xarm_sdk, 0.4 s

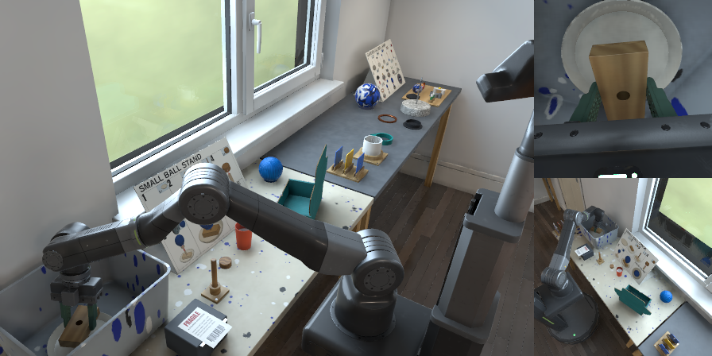R 640 422 75, -13 23 -97, -88 -48 0, 54. Base. Camera -146 806 976, 46 -72 -52, -84 -55 2
arm.set_servo_cartesian([640.0, 421.5, 74.9, 179.9, 15.1, -61.4])
arm.set_gripper_position(414)
base.move(0.0, 0.0, 0.0)

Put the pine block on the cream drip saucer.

arm.set_servo_cartesian([640.1, 420.9, 31.5, 180.0, 15.1, -61.5])
arm.set_gripper_position(336)
base.move(0.0, -0.2, 0.0)
